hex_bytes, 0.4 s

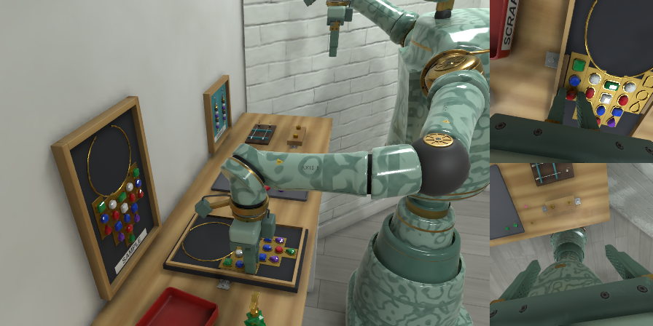R 260 257 1152, 0 100 0, 25 0 97, 110. L -5 527 540, 1 100 -1, 26 1 97, 19. Base. Camera 558, -2 49 87, 100 4 0

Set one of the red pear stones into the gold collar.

8008008008008008000008087FB774800800800D43800800800
